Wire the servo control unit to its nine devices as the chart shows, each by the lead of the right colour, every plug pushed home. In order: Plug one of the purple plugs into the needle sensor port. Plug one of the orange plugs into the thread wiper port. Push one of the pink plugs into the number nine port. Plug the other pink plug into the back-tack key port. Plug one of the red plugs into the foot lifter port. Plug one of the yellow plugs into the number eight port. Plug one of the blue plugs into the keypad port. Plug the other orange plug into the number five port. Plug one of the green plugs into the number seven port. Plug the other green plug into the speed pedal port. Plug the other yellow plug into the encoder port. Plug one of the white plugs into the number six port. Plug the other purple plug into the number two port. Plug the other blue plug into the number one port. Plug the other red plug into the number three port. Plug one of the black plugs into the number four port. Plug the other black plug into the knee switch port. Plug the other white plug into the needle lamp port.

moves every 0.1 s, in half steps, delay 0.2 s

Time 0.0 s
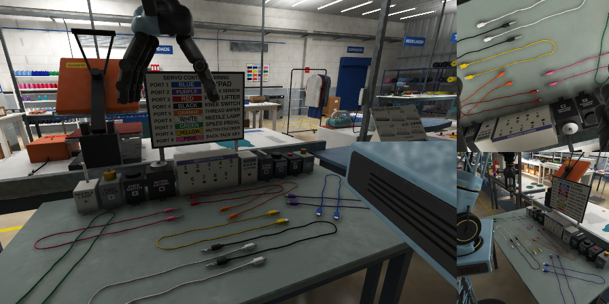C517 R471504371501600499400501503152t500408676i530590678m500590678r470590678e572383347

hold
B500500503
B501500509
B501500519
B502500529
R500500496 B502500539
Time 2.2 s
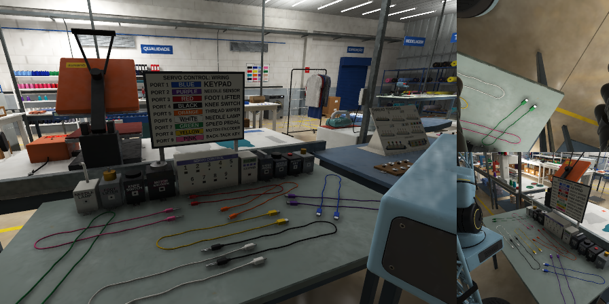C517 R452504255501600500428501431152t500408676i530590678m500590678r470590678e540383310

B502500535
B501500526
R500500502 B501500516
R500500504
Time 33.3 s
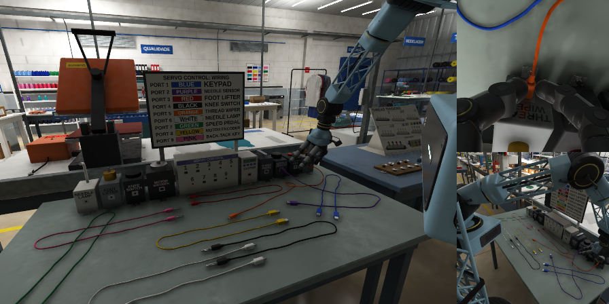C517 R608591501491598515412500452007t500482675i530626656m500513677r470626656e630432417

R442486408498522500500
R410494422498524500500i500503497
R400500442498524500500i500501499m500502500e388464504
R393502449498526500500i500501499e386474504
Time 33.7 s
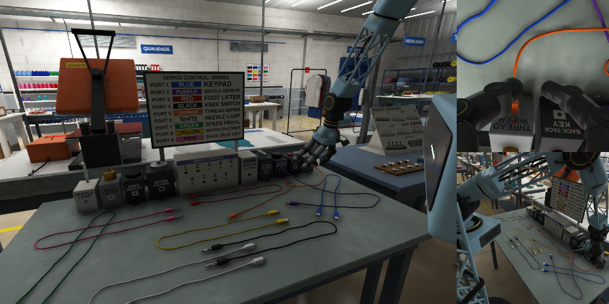C517 R605587485493598517407500463021t500477676i530623658m500520678r470625656e623421414

R389502449498528498500i500502498e383480500
R385500450498530498500e380482495
R385502450498530500500e378486489
R387500451500530500500e377488483
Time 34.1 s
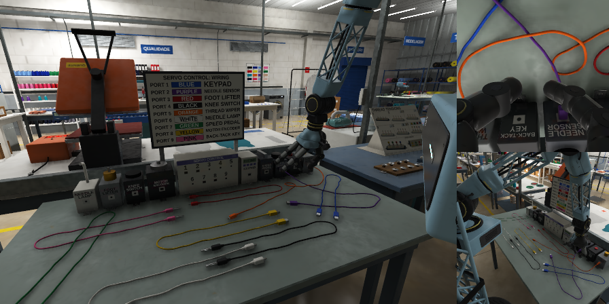C517 R584587474496598518402499481023t500475676i530623659m500522678r470625657e600414414

R387502447500532500500e380490478
R385502448498534500500e384494476
R389502449498534500500e390498471
R393502453500532500500e393500467
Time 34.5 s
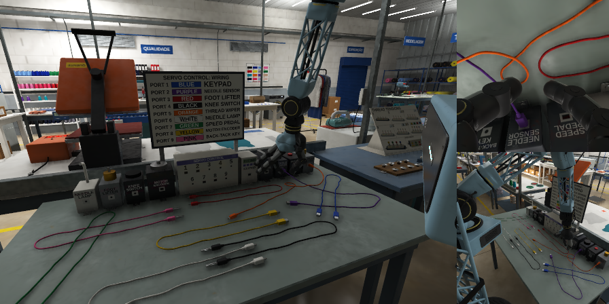C517 R557588462500598518400499506024t500475676i530623659m500522678r470625657e568411409

R391502449500532500500e390502461
R387500449500534500500e390504455
R383502448498534500500e395506450
R381502446498534500500e401510450
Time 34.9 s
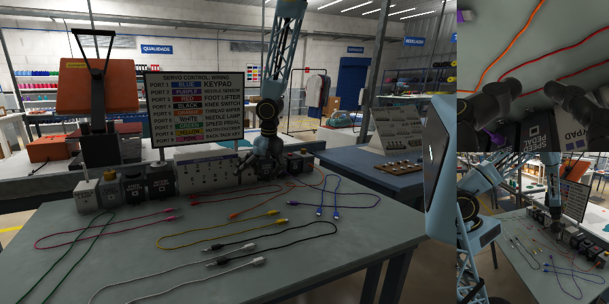C517 R538588453504598517404499527024t500475676i530623659m500522678r470625657e552411404

R380502444500534500500e407512449
R378500444500534500500e413514448
R381500446500534500500
R381500446498532500500
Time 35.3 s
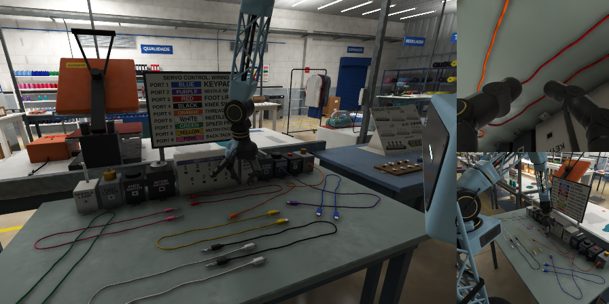C517 R513589442508599515414499551024t500475676i530623659m500522678r470625657e531413393

R381502446498530500500
R381502446500530500500
R381502446500528502500
R383502446500526502500
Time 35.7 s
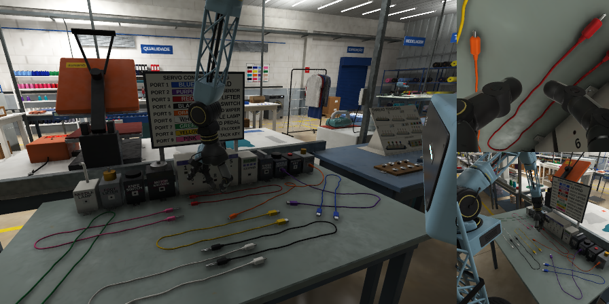C517 R485589429512599512430500572024t500475676i530623659m500522678r470625657e511418379

R389506449500522502500
R397512452500518500500
R415522460500514500500
R434530470500510502500
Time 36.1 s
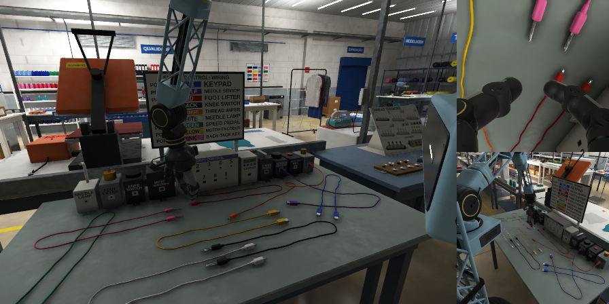C517 R462590418514599510445499583024t500475676i530623659m500522678r470625657e499425369

R459532479
R476530487
R489520493
hold
